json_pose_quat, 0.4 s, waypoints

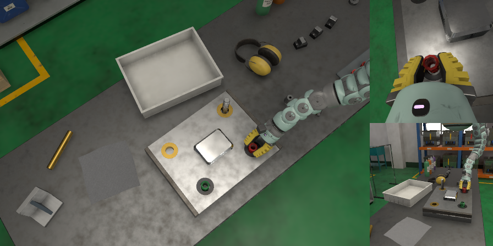R 400 -230 28, 48 -54 -69, -76 -65 -1, 25. Camera 785 -397 1159, -37 -7 -93, -13 99 -2
{"arm": {"position": [0.400, -0.230, 0.028], "rotation": [0.160, 0.836, -0.384, 0.357], "gripper": 0.025}}

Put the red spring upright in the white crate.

{"arm": {"position": [0.392, -0.220, 0.034], "rotation": [0.188, 0.805, -0.375, 0.419], "gripper": 0.005}}
